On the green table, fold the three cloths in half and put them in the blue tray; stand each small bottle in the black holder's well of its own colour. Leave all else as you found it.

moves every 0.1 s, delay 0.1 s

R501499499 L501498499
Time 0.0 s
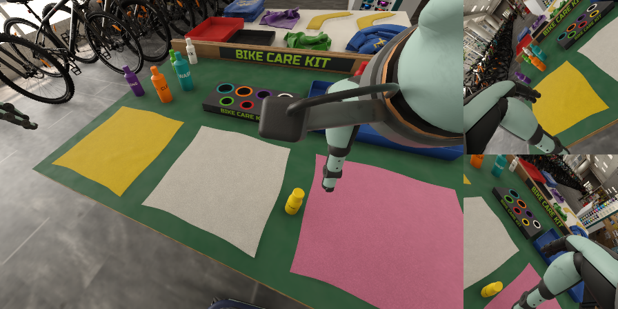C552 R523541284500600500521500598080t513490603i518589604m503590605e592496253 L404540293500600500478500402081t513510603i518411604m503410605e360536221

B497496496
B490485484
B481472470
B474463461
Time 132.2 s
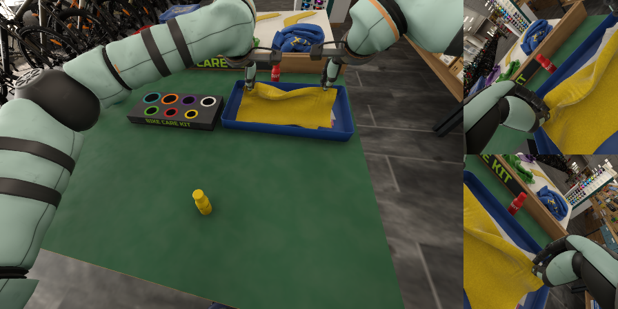C552 R550562347500600500522500598000t515542601i520554605m503551604e591516264 L503564357500600500478500402000t515458601i518449606m503445604e430530303

R497481488 L498487488
R497481489 L498487488
R497481489 L498487488
R497482489 L498487488
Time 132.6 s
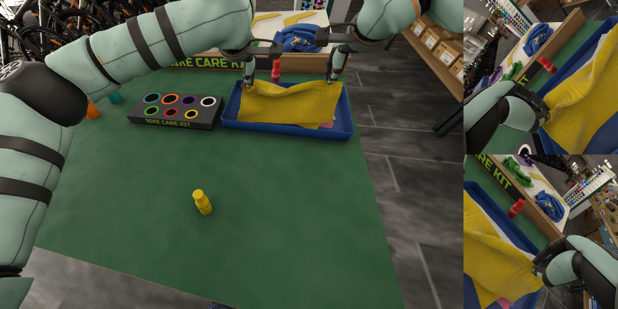C552 R549555343500600500522500598000t515542601i520554605m503551604e592511262 L502559352500600500478500402000t515458601i518449606m503445604e428527302

R497481489 L497487488
R497482488 L497487488
R497482488 L497488487
R497484487 L497489485
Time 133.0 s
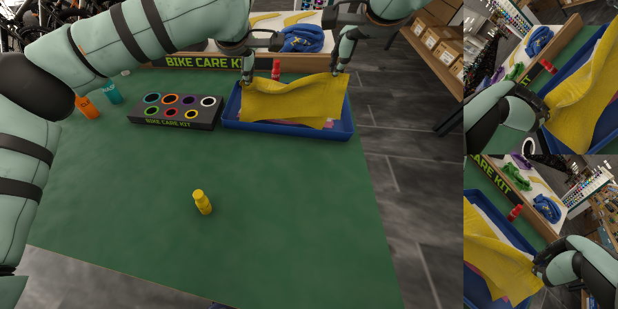C552 R548547338500600500522500598000t515542601i520554605m503551604e593507259 L501554347500600500478500402000t515458601i518449606m503445604e426524301

R497484487 L497489483
R496485487 L497489482
R496486487 L496490482
R497487486 L496490482
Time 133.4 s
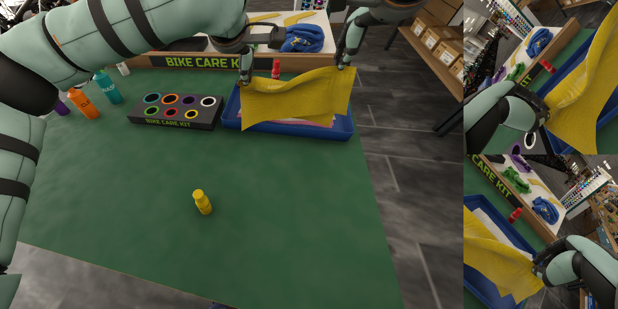C552 R546541333500600500522500598000t515542601i520554605m503551604e594503256 L500550340500600500478500402000t515458601i518449606m503445604e423520300

R497487488 L497491483
R497489489 L497492485
R497492492 L498494490
R498494495 L499496494
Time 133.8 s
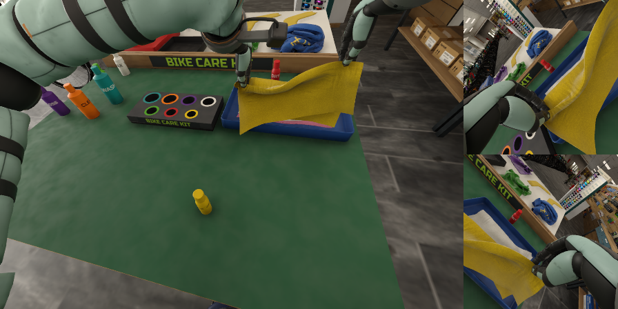C552 R545537328500600500522500598000t515542601i520554605m503551604e594500253 L499547334500600500478500402000t515458601i518449606m503445604e421517299

L499498497
hold
hold
hold
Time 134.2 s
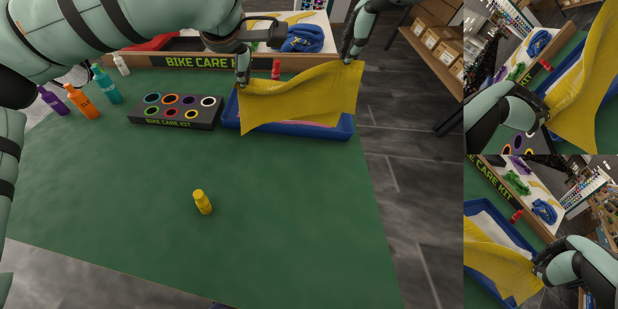C552 R545536328500600500522500598000t515542601i520554605m503551604e594499253 L498547333500600500478500402000t515458601i518449606m503445604e420516298

hold
hold
hold
hold
hold
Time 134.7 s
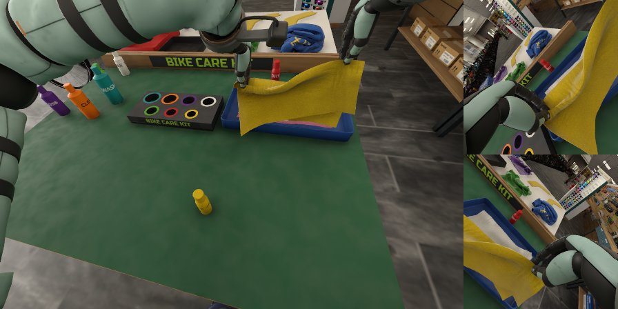C552 R545536328500600500522500598000t515542601i520554605m503551604e594499253 L498547333500600500478500402000t515458601i518449606m503445604e420516298

hold
R501500500 L500499500
R501502502 L500502501
R501505505 L501505504
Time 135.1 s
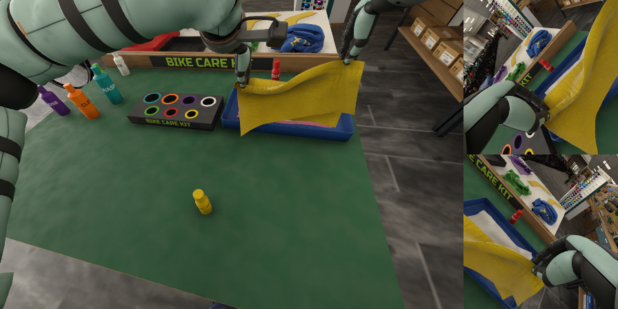C552 R545537328500600500522500598000t515542601i520554605m503551604e594500253 L499547333500600500478500402000t515458601i518449606m503445604e420516298

R502508508 L502508506
R502510509 L502509507
R502510509501500500500 L502509508
R502509509 L502509508
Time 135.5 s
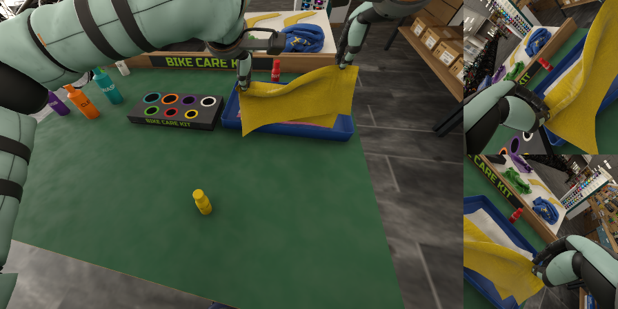C552 R546541332500600499522501598000t515542601i520554605m503551604e594502255 L499551337500600500478500402000t515458601i518449606m503445604e421519299

R502508509 L502508507
R502509508 L501507507
R501508507 L501506508
R501508506 L502505508
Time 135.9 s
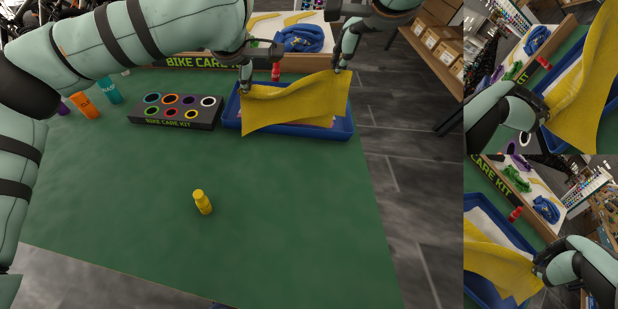C552 R547545336500600500522500598000t515542601i520554605m503551604e593505257 L500555341500600500478499402000t515458601i518449606m503445604e422522300

R502508506 L502505508501500499500
R502508506 L502506508
R501508505 L501505508
R501508503 L501504508
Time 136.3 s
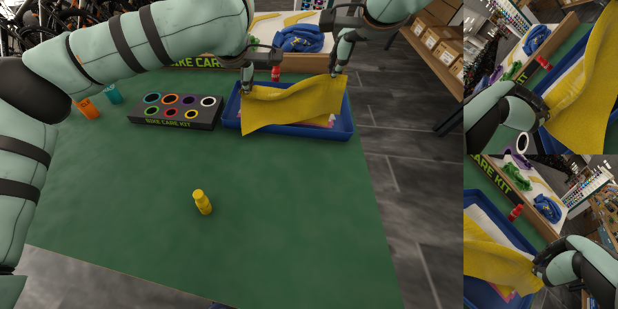C552 R548550339500600500522500598000t515542601i520554605m503551604e593507259 L501559345500600500478500402000t515458601i518449606m503445604e424525301

R501509501 L502504508
R501509501 L502504508
R501509501 L502504508
R501508502 L501504508
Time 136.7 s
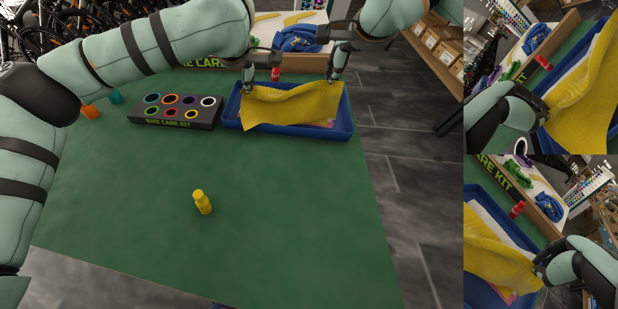C552 R548554341500600500522500598000t515542601i520554605m503551604e593509260 L502561349500600500478500402000t515458601i518449606m503445604e425527302

R501508503 L501504508
R502508504 L502504508
R502509506 L502505509
R502509508 L502505508
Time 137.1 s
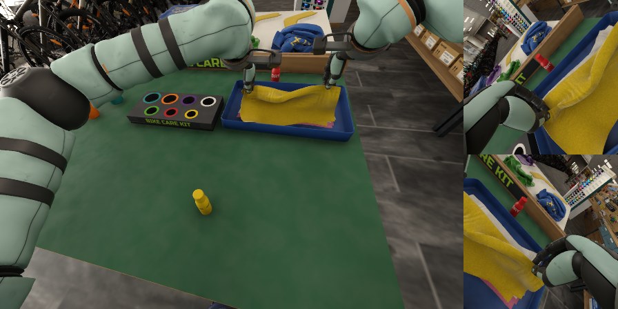C552 R549559343500600500522500598000t515542601i520554605m503551604e593512261 L503564353500600500478500402000t515458601i518449606m503445604e427529302

R502508508 L501505508
R502507508 L501505508
R502508508 L502505508
R502508508 L502505508
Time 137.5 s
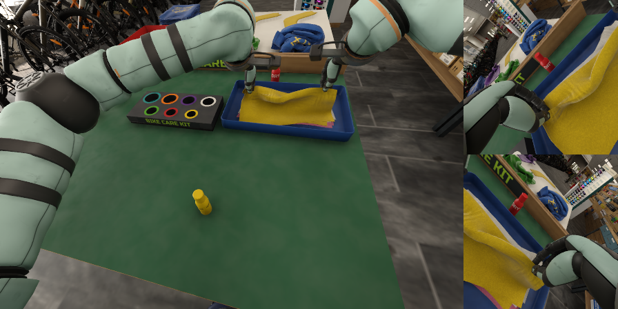C552 R550563347500600500522500598000t515542601i520554605m503551604e591515264 L503567357500600500478500402000t515458601i518449606m503445604e430531303

R502508508 L501505508
R502508507 L501505508
R502507507500500500500 L502505508500500500500
R502507508499500500500 L502504507499500500500
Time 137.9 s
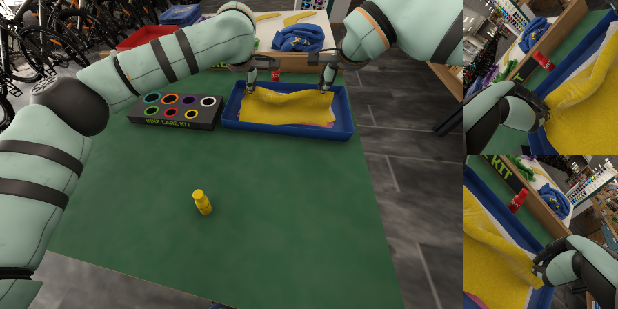C552 R551567351500600500522500598000t515542601i520554605m503551604e590518266 L504570361500600500478500402000t515458601i518449606m503445604e432533303

R502507507498500501500 L501504507499500501500
R502507507 L501505507498500501500
R502507507499500500500 L501505507
R502507507498500500500 L502504507499500500500
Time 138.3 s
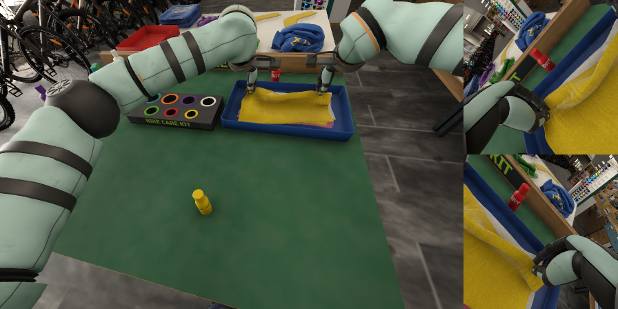C552 R552571355499600497522503598000t515542601i520554605m503551604e587521268 L505573365499600497478497403000t515458601i518449606m503445604e436535304

R502508507 L502504508498500500500
R502507507499500500500 L502504507
R501506506499500501500 L501504506499500500500
R501504504499500500500 L500502504499500500500
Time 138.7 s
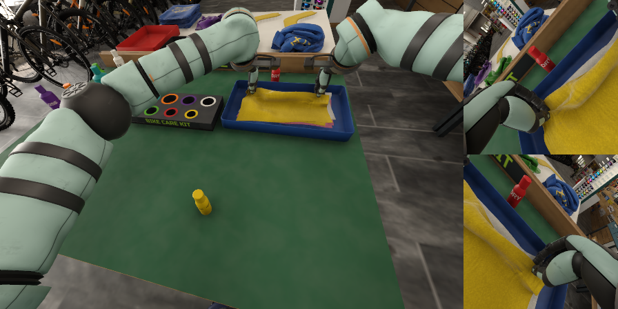C553 R553575358499600494522506597000t515542601i520554605m503551604e583524270 L506575369499600495478495403000t515458601i518449606m503445604e440536304

R501502502499500500500 L500501502
L500499500
R500499499
hold
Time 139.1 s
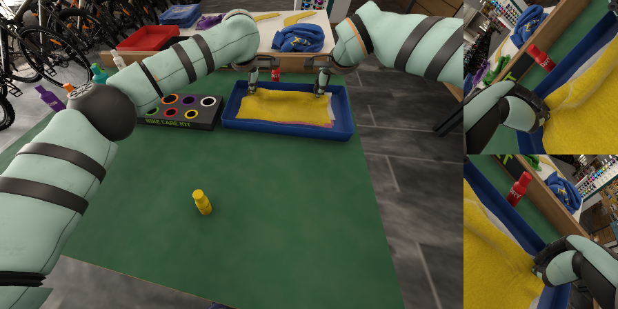C552 R553576360498600493522507597000t515542601i520554605m503551604e582526272 L506576370499600494478494403000t515458601i518449606m503445604e442537304

hold
L500499499t502477486
Lt502478487i498525488
L500499499t501486492i499519492m500507498
L500499500t499502500i499508497m500504500
L500499500t496514503i498498499m500501501
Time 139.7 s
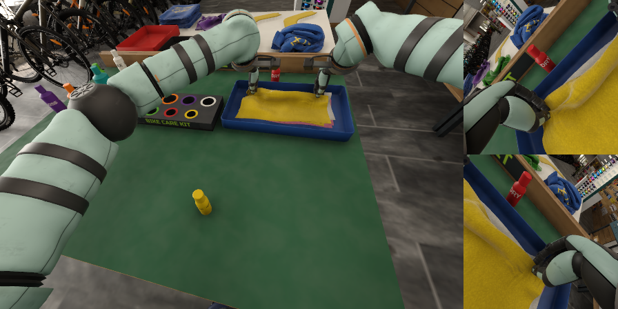C552 R553576360498600493522507597000t515542601i520554605m503551604e582526272 L506576370499600494478494403000t516459601i521450606m503446604e443537304

L499499500t499517505i495495500m500499502
L499499500501500500500t501522504i497491500m500494501
L500499500t501509501i499496500m500498500
L500497500502500500500t500508500i499491500m500493500
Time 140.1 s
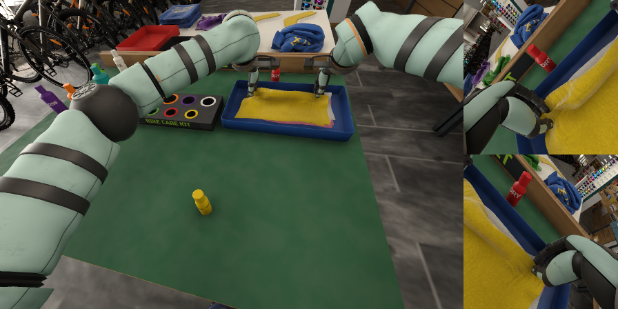C553 R553576360498600493522507597000t515542601i520554605m503551604e582526272 L506577371499600494478494403013t512473604i518448605m503447605e443537304

L500495501504500499500t500501500i500495501m501497500
L500491501504500499500t500504500i500491501m501493500
L500488501504500499500t500502500i500496500m500498500
L500486500504500499500t500503500i500498500m500498500
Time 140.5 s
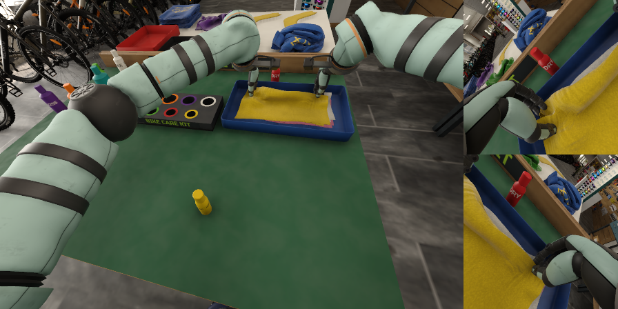C553 R553576360498600493522507597000t515542601i520554605m503551604e582526272 L507575372500600498478498402027t513479605i517440606m504441605e442537304

L499484498503500499500t500503500m500499500
L497481494502500500500t500503500i501499500
L495478490t500503500m500498500
L494478487t500503500i500498500m500497500
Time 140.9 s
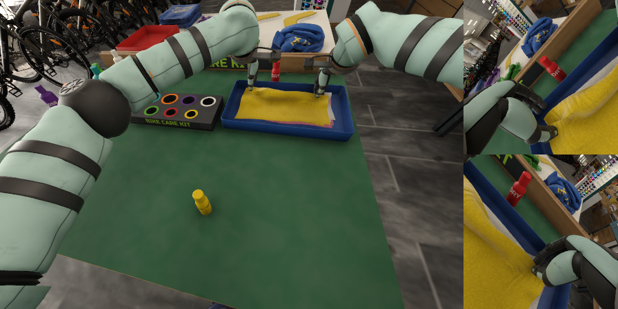C553 R553576360498600493522507597000t515542601i520554605m503551604e582526271 L506569372501600503478503403032t512483604i517438605m504438605e440535304

L493479486i500498500
L494482488t500503500i500498500m500498500
L496487492500500500500
L497493495
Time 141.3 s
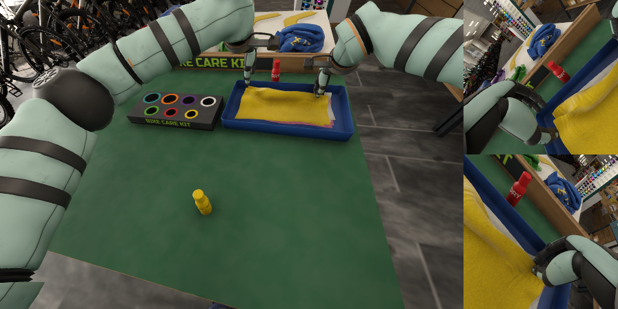C552 R553576360498600493522507597000t515542601i520554605m503551604e582526272 L504561367501600504478504403038t512486604i518436605m504435605e435531303

hold
hold
hold
L501500501
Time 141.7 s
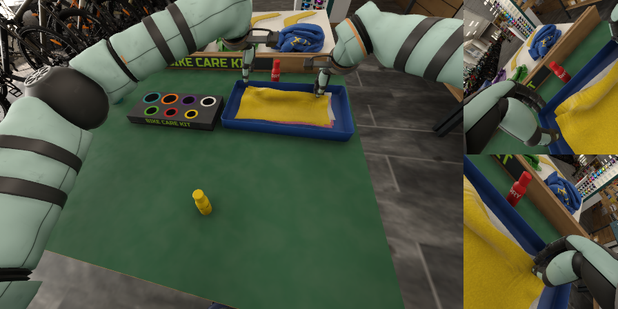C553 R553576360498600493522507597000t515542601i520554605m503551604e582526272 L503559366501600503478503403040t512487604i518435605m504435605e434530303

L502502503i500499500m500499500
L503506506499500500500
L504509509t500502500i500498500m500498500
L506511512499500500500
